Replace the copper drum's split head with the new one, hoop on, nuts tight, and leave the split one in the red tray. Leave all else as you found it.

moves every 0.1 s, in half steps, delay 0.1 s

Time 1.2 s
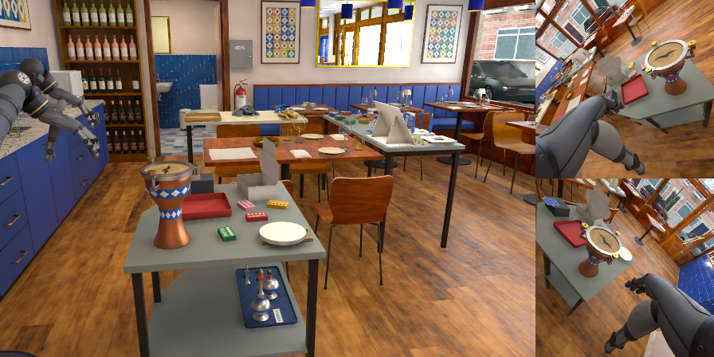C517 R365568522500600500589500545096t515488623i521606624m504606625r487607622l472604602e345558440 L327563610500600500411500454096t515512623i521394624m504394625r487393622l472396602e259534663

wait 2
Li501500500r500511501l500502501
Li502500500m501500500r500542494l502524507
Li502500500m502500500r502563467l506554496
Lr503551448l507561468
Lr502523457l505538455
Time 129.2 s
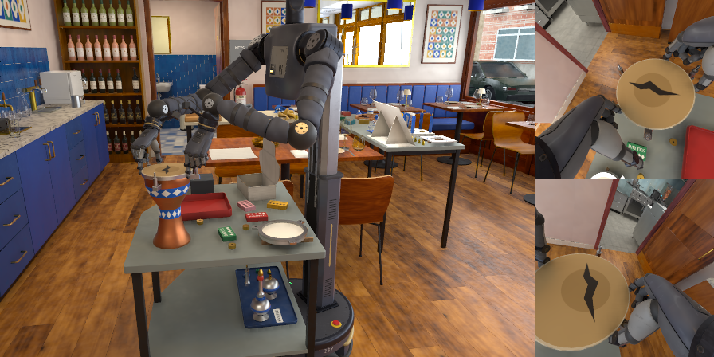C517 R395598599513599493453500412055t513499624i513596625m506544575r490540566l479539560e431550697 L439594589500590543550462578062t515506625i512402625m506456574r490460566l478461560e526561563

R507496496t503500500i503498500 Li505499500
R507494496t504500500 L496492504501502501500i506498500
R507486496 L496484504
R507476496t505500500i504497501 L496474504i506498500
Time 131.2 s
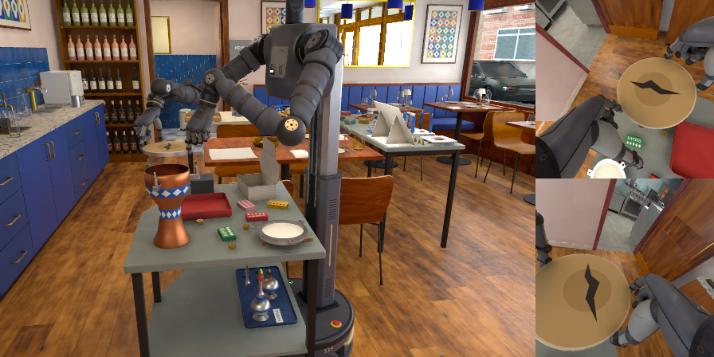C517 R398580611512599493450500413055t511500624i512597625m506544571r490540563l478539557e427547711 L441575600502590543551462577062t515506625i515400625m506456574r490460566l478461560e517559565

R533504608499504499500i503496501 L516500607501510504500e470490506
R535510606500504497500t504502500e520498614 L518506606501510501500i506499501e463478498
R535520604500504497500l500500499 L518516603501510501500e463486510
R532532601500504497500 L517530598503510503500e475506529
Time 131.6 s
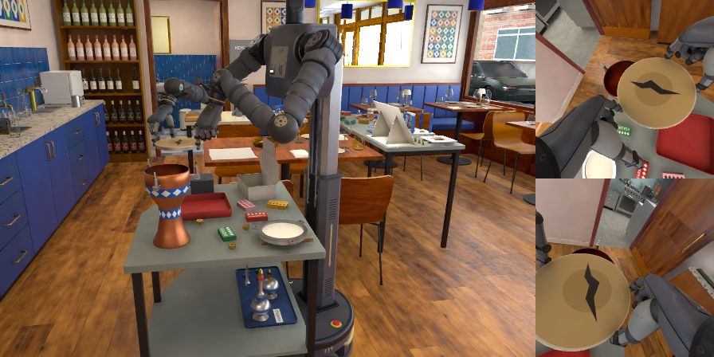C517 R403581632512599492447500415055t511500624i512597625m506544571r490540563l479539557e430547729 L446576619504590543554462575063t515506625i516400626m506456574r490460566l478461560e512557566

R532546598500504497500 L515542594503510503500
R531560588499504499500i503497501 L516556586503510503500
R532574577499504499500t504501501 L516572577501510501500i505499500
R530586565i503498501 L514584566501508501500
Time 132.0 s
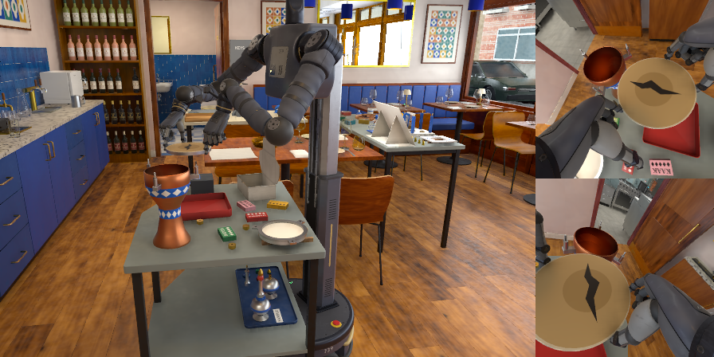C517 R408592652511599491443499418055t511500624i512597625m506544571r490540563l479539557e439545751 L450587637506590543558462572062t515506625i516401626m506456574r490460566l478461560e509561574

R526594555500502497500l500500501 L510590556503508503500
R523600546500504497500i503497501 L508596550503508503500e522522524
R522604542500504500500t504502500 L506600546e519518524
R522606539500502500500i503496501l501500499 L507602543501506504500e519520526
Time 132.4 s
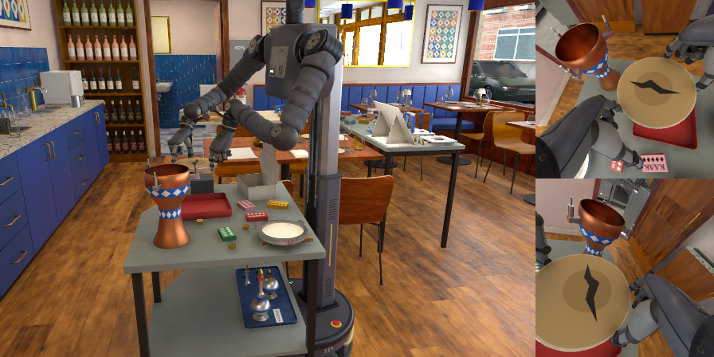C517 R412614666511599491440500420055t510500624i512597625m506544571r490540563l478539557e449546761 L453610649508590543560462570062t515506625i516401626m506456574r490460566l478461560e514568583

R522606536499502499500 L508600541501508504500e520520531
R523600534 L507596537e516518532
R520590531500500500500i503497501 L504586534503506503500i504499500e510514532
R517568522500500500500t504501501 L503564527
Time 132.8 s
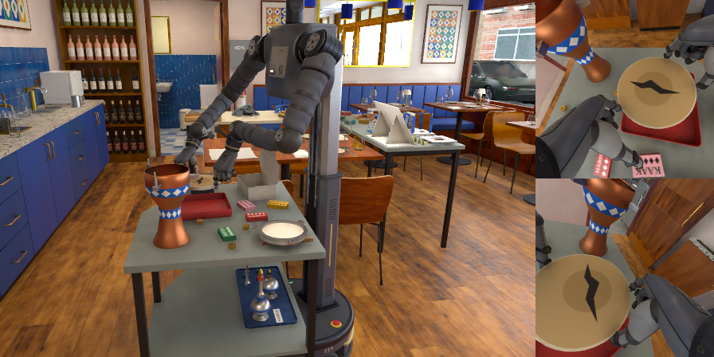C517 R414635674511599491439500421055t511500624i512597625m506544571r490540563l479539556e454550761 L456631657509590542562462569062t515506625i516401626m506456574r490460566l478461560e517572590

R514546512t504501501i503498501l500500501 L501540518i504498500
R511526503 L498522513
R510514499i503497501 L497510508
Rt504502500
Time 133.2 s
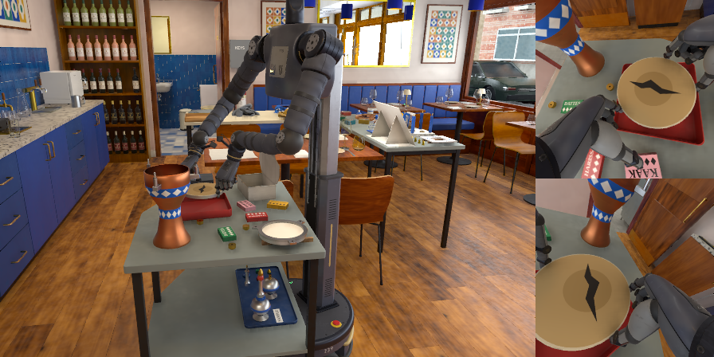C517 R415642676511599491438500421055t511500624i512597625m506544571r490540563l479539557e455552760 L457638659509590543562462568062t515506625i515401626m506456574r490460566l478461560e519573593

R509504498499500499500i503496501
R507502496l500500499 Li504498499
hold
Rt504501501i503497501
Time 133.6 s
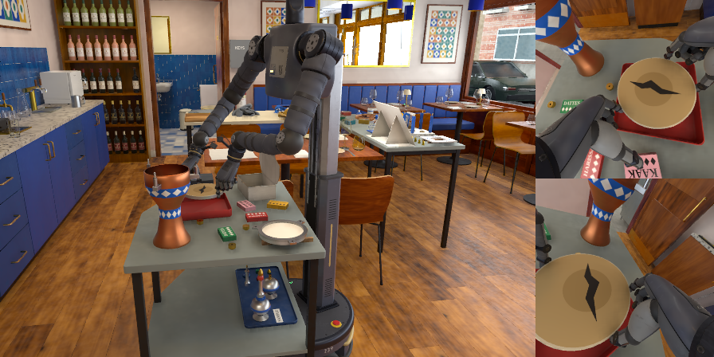C517 R415642677511599491438500422055t511500624i512597625m506544571r490540563l478539557e456552760 L457638659509590543562462568062t515506625i515401625m506456574r490460566l478461560e519573593

Ri503498501l501500500e516512499
Re534526496
Ri503497501e544532492 Li504499501
R509498495t503502500e547534489 Li504500501
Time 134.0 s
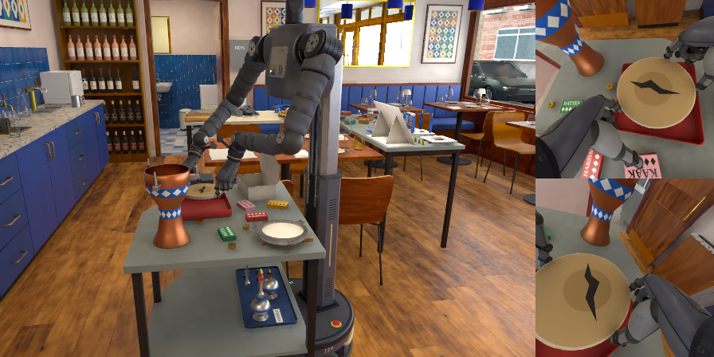C517 R415642676511599491438500422055t512500625i512597625m506544571r490540563l479539557e461556759 L457638659509590543562462568063t515506625i515399625m506456574r490460566l478461560e519573593

Ri503496501e550536487
Re553538481
R506502495e555538474
Re557540467
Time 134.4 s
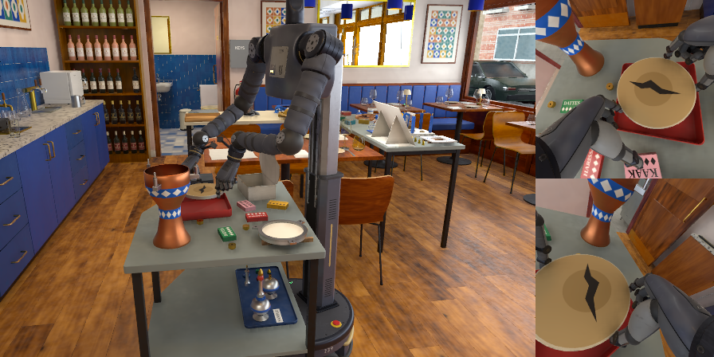C517 R415642676511599491438500422055t511500624i512597625m506544571r490540563l479539557e472564756 L457638659509590543562462568062t515506625i515401625m506456574r490460566l478461560e519573593

Ri503497501e558540463
Rt504501501i503498501e547530468
hold
Rm500500501r500500501l500500501
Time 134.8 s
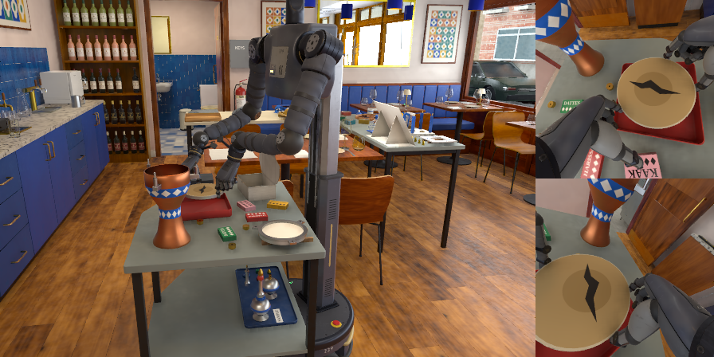C517 R416642676511599491438500422056t511500624i512597625m506544571r490540563l479539557e480569750 L457638659509590543562462568062t515506625i515401625m506456574r490460566l478461560e519573593

Rt504502500i503496501 L494498505
Rm501500500r500501500
Rm500500499l500500499
R509512495 L496508504i505500500
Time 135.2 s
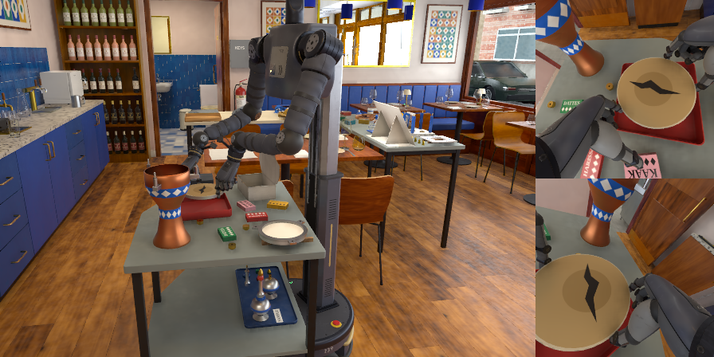C517 R415642676511599491438500422055t511500624i512597625m507544571r490541563l479539557e480569750 L457638659509590542562462568062t515506625i515401625m506456574r490460566l478461560e519573593

R509528495i503497501r500500499 L496522504
R507540496i503498501 L496536504
R507546496t504501501 L494542505i505498501
R506548495m500500501r500500501l500500501 L494544505e495500513
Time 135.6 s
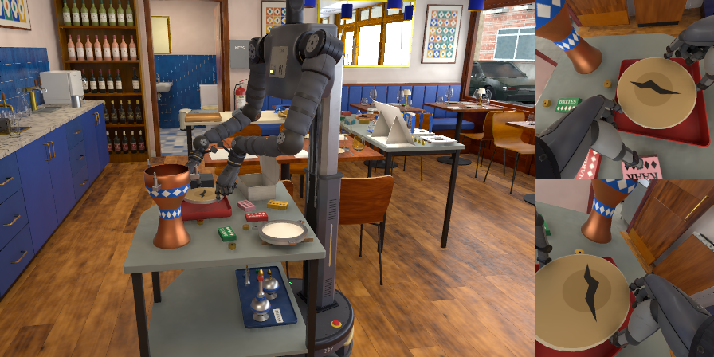C517 R416650677511599491438500422056t511500624i512597625m506544571r490541562l478539556e479571747 L457645659509590543562462568062t515506625i515401625m506456574r490460566l478461560e519574595

R506546495 L496542504
R507542496t504502500i503496501 L494536503
R507534496m500500499l501500500 L496528504
R506528497r500500499 L496522504
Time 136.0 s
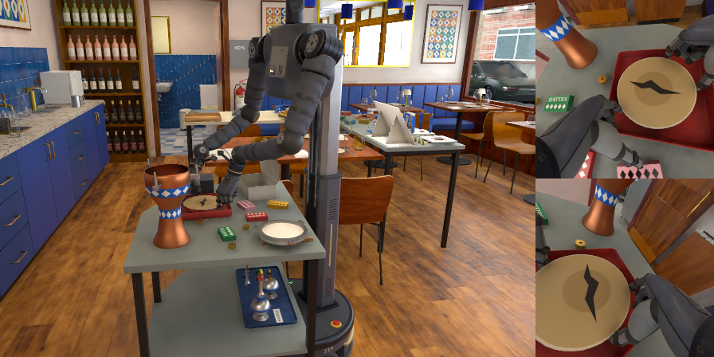C517 R416658676511599491438500422055t512500624i513597625m506544571r490541563l478539557e477572744 L457654659509590543562462568062t515506625i515401626m506456574r490460566l478461560e519574598

R504522496 L498516504
R501512499i502497501 L499508501
R500504500t503499501i502499501m500500502r500500502l500500501 L501502499
R497502503t503497501i502501501m500500503l500500502 L504500496
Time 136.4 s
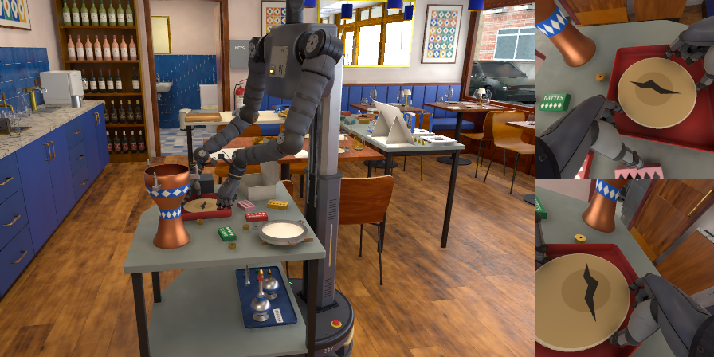C517 R415661677511599491438500422056t513499624i513597625m506544571r490541563l479539557e476572742 L457656658508590543563462568062t515506625i517401626m506456574r490460566l478461560e520575598

R496500504m500500503 L507500496i502498499
R498492504t502497500m500500502r500500502 L504490496i501498499
R499478501i501501500l500500501 L501478499
R499462501t500502500i500498500m500500499r500499500l501500500 L500462500i497500500e497496481
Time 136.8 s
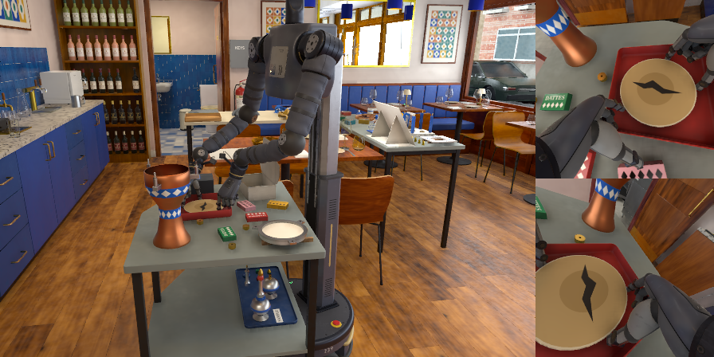C517 R415659677512599491438500421060t515496625i515598626m506543574r490541566l479539559e476572744 L458654658508590543563462567063t515506625i519399625m506456574r490460566l478461560e521575596

R499450501t500500499i500501500m500500501r500499500l500500501 L501450499i496501500e495494477
R500452500t500502500i500499500m501500500l500500499 L501454499
R501462499t500499500i500500499m500500501l500500501 L500464500
R500478500i500501499 L500478500
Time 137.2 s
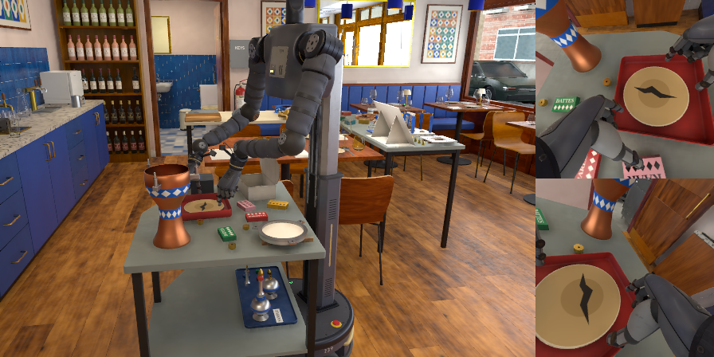C517 R415649677512599491438500421058t515497624i515596626m507543574r490540566l479539559e478570748 L458645658508590543564462567062t515506625i515400625m506456574r490460566l478461560e520574593

Ri500501500
R500500500
Ri500499500
Rl500500499
Li501500500m500500501
Lt500502499i503498500m499498515
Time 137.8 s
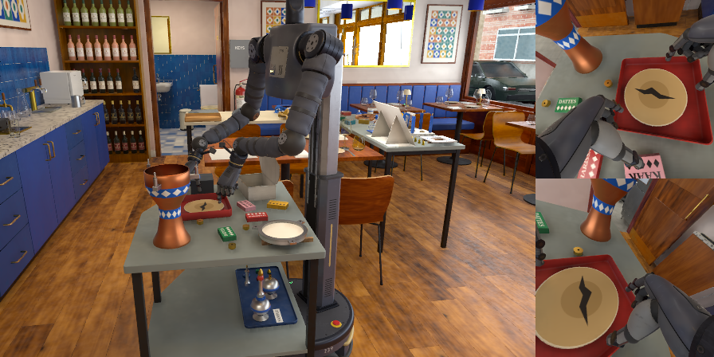C517 R414648677512599491438500421059t515496624i515597625m506543574r490540566l479539560e478569749 L458643658508590543564462567062t515506625i515400625m506456574r490460566l478461560e520574592

Lt500504499i506495500m499482538
Lt500506498i507495499m500451546
Li505497499m501442532
Li503498499m501457512
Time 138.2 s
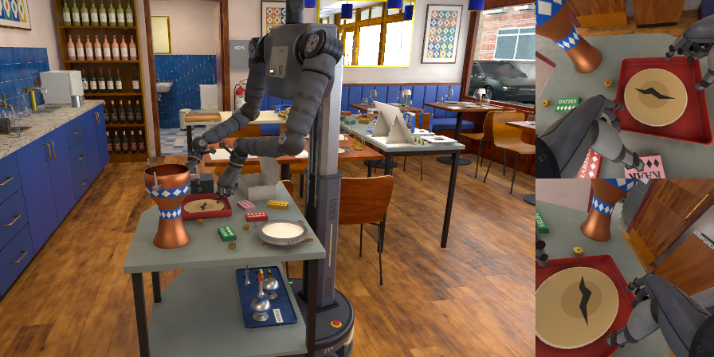C517 R414648677512599491438500421059t515496624i515597625m506543574r490540566l479539559e478570749 L458643658508590543564462567084t515510624i522397625m505426621r490460566l478461560e520574592

Lm501480501
hold
hold
Lm500499500
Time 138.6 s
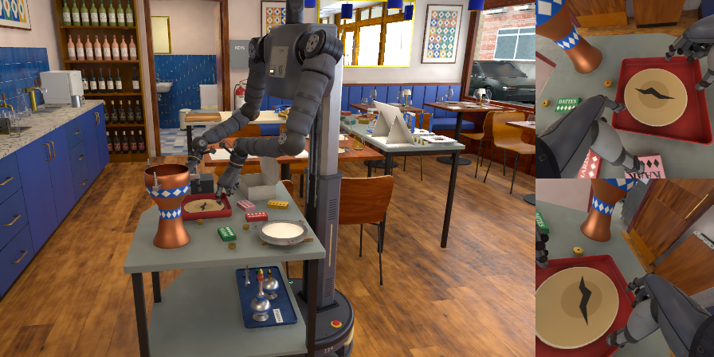C517 R414648677512599491438500421059t515496624i515597625m506543574r490540566l479539559e478570749 L458643658508590543564462567096t515512623i523399626m506394625r490460566l478461560e520574592

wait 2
Rt500498500i502502500m500501507
Rt500495499i505505500m499508529
Rt500494499i506507499m499536546
Rt500494499i506503500m500558540
Ri504503499m501552520
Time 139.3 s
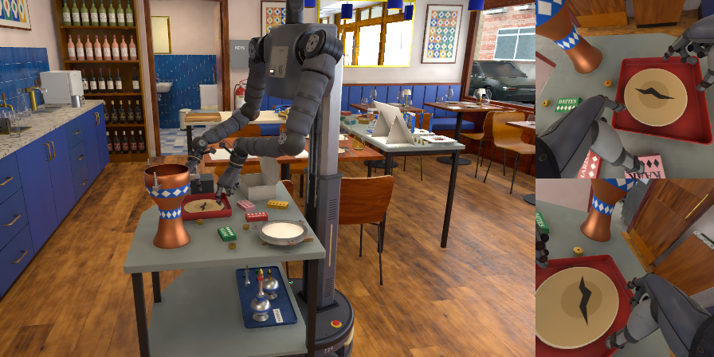C517 R414648677512599491438500421077t515491624i521603625m505563615r490540566l479539559e478570749 L458643658508590543564462567096t515512623i523399626m506394625r490460566l478461560e520574592

hold
Rt500499500m501511500
hold
Ri500499501m500502500
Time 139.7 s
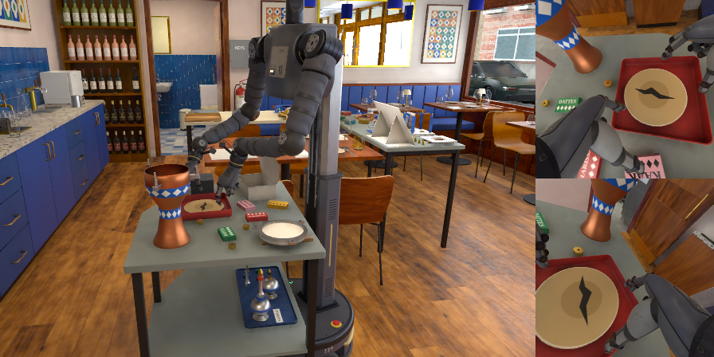C517 R414648677512599491438500421096t515488623i524605624m506606626r490540566l479539559e478570749 L458643658508590543564462567096t515512623i523399626m506394625r490460566l478461560e520574592

hold
Ri500500501
R501500499t500506502i500495501m500496500 L501500499t500494502i500501500m500504500
R506498492504504499500t500507502m500495500 L506494489501496499500i500502500m500505500
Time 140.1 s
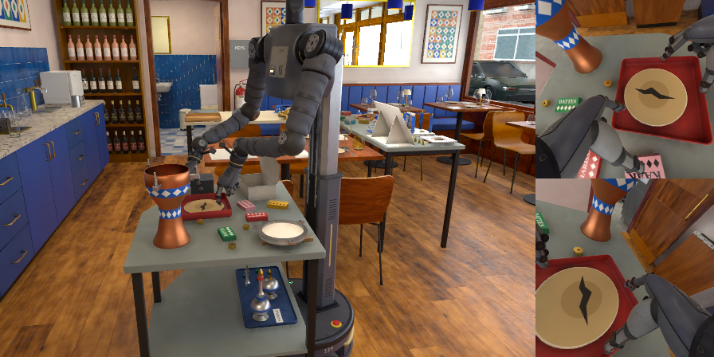C517 R414648677512599491438500421096t515489623i523603625m506606626r490540566l479539559e478570749 L458643658508590543564462567096t515511623i523400626m506395625r490460566l478461560e521574592

R513496485506510497500t500506501 L515490478502490496500t500495501i500501499m500505500
R522492474509518495500t500501500i500503499m500501500 L526484460503480494500t500495501i500495499m500501500
R528490466512526492500t500509502i500502500m500496501r500501499l500500499 L537482445505474493500t500485502i500499500m500506501r500500498l500500498e539498459
R532488460513530491500t499500500i501505498m500497500r500501500l501500500 L541484435506470492500t500499500i501496498m500501500r500500499l501500500e546496453
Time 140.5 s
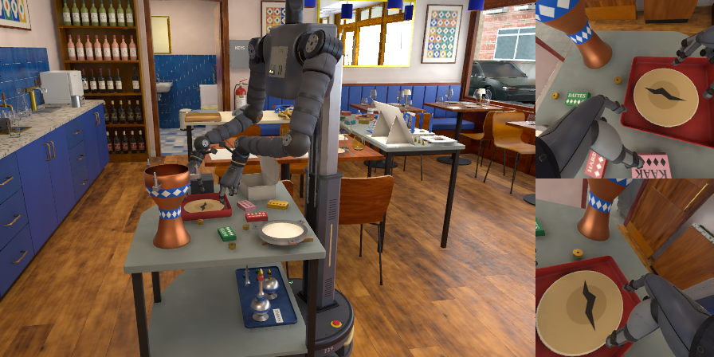C517 R419647673515599495429507430089t515495625i523597627m506602626r490540566l479539559e484573743 L463640650506589546553458574086t515502625i523402627m506400626r490460566l478461559e526574586

R533490459515532489500t500507501i500503499 L544488430506468492500t500490501i500501500m500506500r500500498l501500499e552494453
R533490459513532488500t500519501i500495501m500492500r500500498l500500498 L544492427508466490500t500508498i501496498m500499499r500500501l500500501e557492453
R532488460512532486500t500496499i500500499m500500499r500500501l500500501e531516439 L543492426509466492500t500507499i501496498m500499500e560488453
R533488459512532486500i500501499l500500501e515510451 L543492423509466492500e562482452
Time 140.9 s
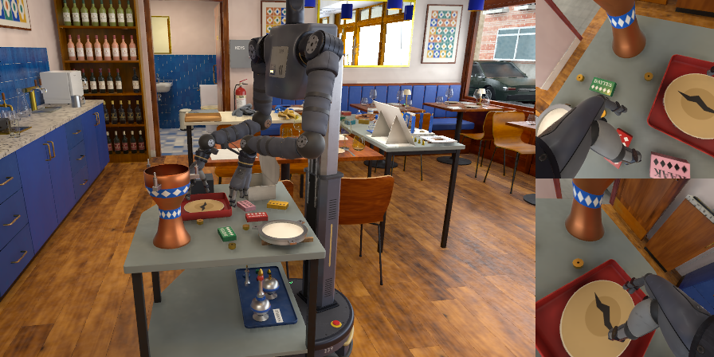C517 R426645664524597499416520450073t515508627i523596627m506595626r490540565l479539558e494578729 L472638635499586551530451582084t515502625i524404627m506402625r490460566l478461559e539572576

R533490459512530486500e503508459 L543494423507466493500e560478453
R532490460511530485500t500495499m500502500e497506464 L543496423509466495500e562476455
R531490463509530483500e494506467 L543496423510468493500e560470456
R530490465508530485500e491504470 L542496427510468493500e557468459
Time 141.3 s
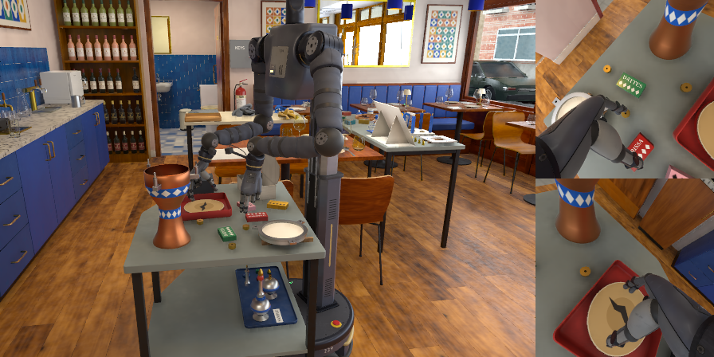C517 R434642656534594500410533472090t515495625i523599625m506599625r490540566l479539560e494580721 L481637618490582556507445583088t515506625i524404627m506401626r490460566l478461560e552566566

R528492469506526486500e488502475 L537498434510470496500e551468464
R521494475503520489500e488502484 L528498450507478499500
R513496485502514493500e491500490 L519498467504486499500
R506498492 L509500483
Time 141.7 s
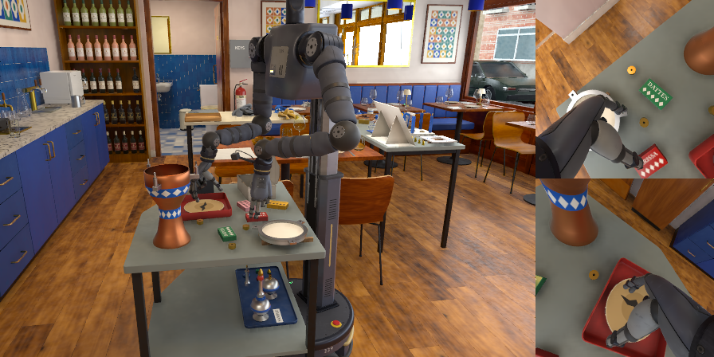C517 R439641650541591497409541488090t515495625i523599625m506600625r490540566l479539560e492580717 L487636606481579558491440580088t515506625i524404627m506401626r490460566l478461560e560561560

hold
hold
hold
B496500502
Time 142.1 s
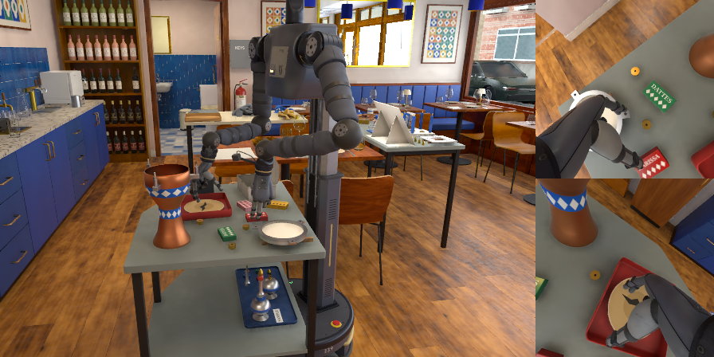C517 R439641650541591497409541489090t515495625i523599625m506600625r490540566l479539560e492580717 L487636606481579558491440580088t515506625i524404627m506401626r490460566l478461560e561560560

B483500507
L501498501 B468500515
R508496506500500500500 B458499520
B458499521
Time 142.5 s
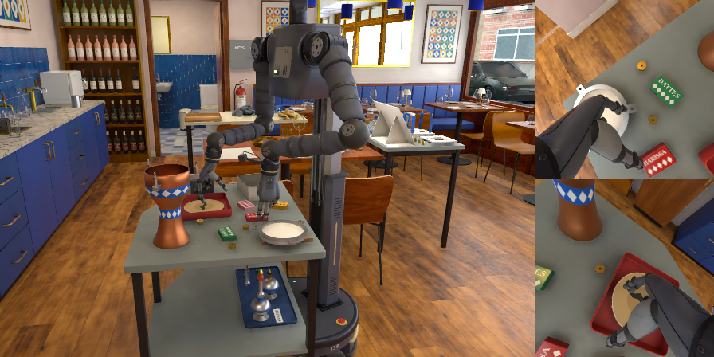C517 R449641652542591499410542485090t515495625i523599625m506600625r490540566l479539560e500580721 L499636609479580557488440579088t515506625i524404627m506401626r490460566l478461560e575560566

B466499515
B482500506
hold
hold
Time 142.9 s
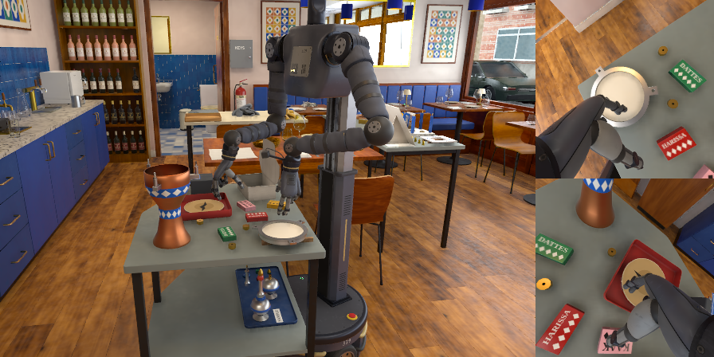C517 R459640655542591500410541483090t515495625i523599625m506600625r490540566l479539560e507580725 L511636614477580556486440579088t515506625i524404627m506401626r490460566l478461560e586560572

hold
hold
hold
hold
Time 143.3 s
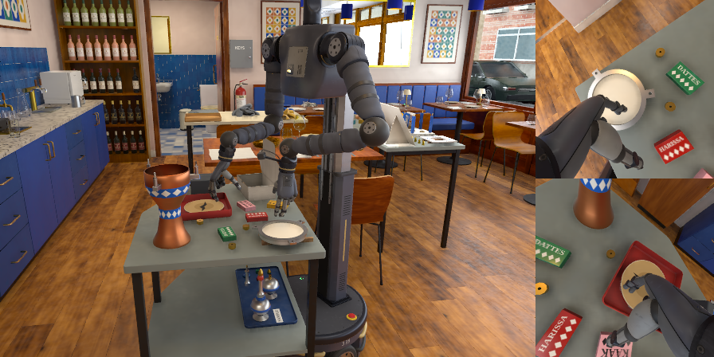C517 R458641654542591500411541483090t515495625i523599625m506600625r490540566l479539560e506580725 L509636613477580556486440579088t515506625i524404627m506401626r490460566l478461560e585560572

hold
hold
R508500488500504497500e492500497 L503500492501496499500
R522496477502510493500e483500491 L512500486503490500500i500496498
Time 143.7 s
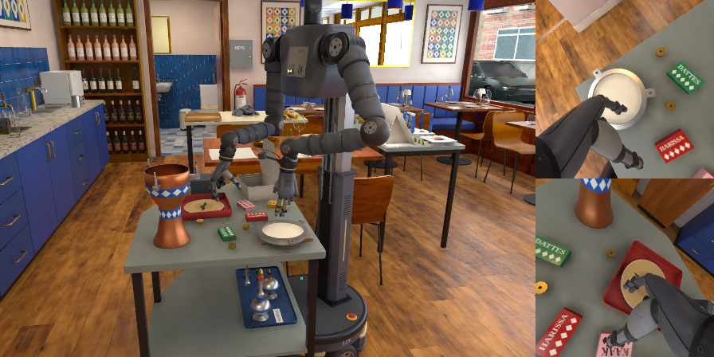C517 R458641653543590499411542484090t515495625i523599625m506600625r490540566l479539560e506580724 L509636613477579556485440579088t515506625i524404627m506401626r490460566l478461560e586560571

R536496462503518489500e480500478 L522500477506482500500i500496498
R545496445503526486500e479500468 L527500467508476500500
R551494434503530486500e475498461 L527500459508474500500
R554494432504530483500e471496459 L530502459510472499500i500495498
